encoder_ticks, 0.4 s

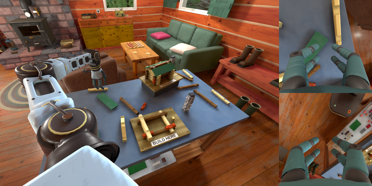R joints 93 54 -82 121 -84 98 138, 396 -174 190, 1 -1 -100, -34 94 -1, 32, tips 19 -24 131, 19 24 131, -19 24 131, -19 -24 131. L joints 77 101 -88 69 -84 78 12, 295 704 92, 4 3 -100, 72 70 5, 31, tips 19 23 131, 19 -24 131, -19 -24 131, -19 23 131. Torso joints 665. Base. Head 50 42. Camera 106 66 572, 48 57 -67, 77 -64 0
3104,2664,1114,3429,1093,3161,3616,32,19,-24,131,19,24,131,-19,24,131,-19,-24,131,2927,3199,1043,2836,1089,2932,2184,31,19,23,131,19,-24,131,-19,-24,131,-19,23,131,665,0,0,2048,2618,2525

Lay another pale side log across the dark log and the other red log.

3104,2665,1114,3430,1094,3162,3616,32,19,-24,131,19,24,131,-19,23,131,-19,-24,131,2877,3021,1021,2440,1177,2902,2086,31,19,23,131,19,-24,131,-19,-24,131,-19,23,131,665,0,0,2048,2618,2525
